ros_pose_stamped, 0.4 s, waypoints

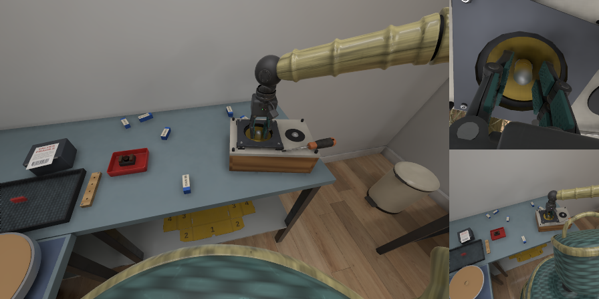R 669 -98 120, -1 0 -100, 2 -100 0, 38. Base. Head 3 46. Camera 131 4 568, 69 4 -72, 6 -100 0
pose: {position: {x: 0.6695, y: -0.0978, z: 0.1205}, orientation: {x: -1.000, y: -0.011, z: 0.004, w: 0.001}}
gripper: {position: 0.0379}
base: {forward: 0.0000, left: 0.0000, turn_left: 0.000}
head: {pan: 0.058, tilt: 0.802}

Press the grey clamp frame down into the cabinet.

pose: {position: {x: 0.6666, y: -0.0973, z: 0.1231}, orientation: {x: -1.000, y: -0.011, z: 0.004, w: 0.001}}
gripper: {position: 0.0779}
base: {forward: -0.0001, left: 0.0000, turn_left: 0.000}
